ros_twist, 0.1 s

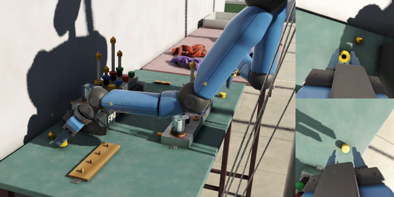R 267 -500 58, 8 -11 -99, -81 -59 0, 46. L 708 257 28, 64 6 -77, 10 -99 1, 34. Base. Camera 11 1322 655, 31 -88 -35, -94 -34 3

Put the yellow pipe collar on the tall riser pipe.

right_twist: {linear: {x: 0.000, y: 0.000, z: 0.000}, angular: {x: 0.00, y: 0.00, z: 0.00}}
right_gripper: {position: 0.046}
left_twist: {linear: {x: -0.154, y: -0.093, z: 0.097}, angular: {x: 0.00, y: -0.01, z: -0.29}}
left_gripper: {position: 0.021}
cmd_vel: {linear: {x: 0.000, y: 0.000}, angular: {z: 0.00}}
